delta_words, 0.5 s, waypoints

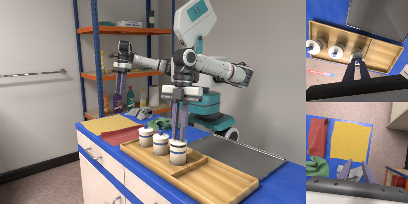R -196 248 1263, -13 99 -11, -60 0 80, 40. L 82 290 705, -8 98 -15, 88 0 -47, 17. Base. Camera 404, 0 24 97, 100 1 0

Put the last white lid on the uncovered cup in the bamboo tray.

R right 1 tipaway 0 L down 8 tipaway 0 close 3 B501500500
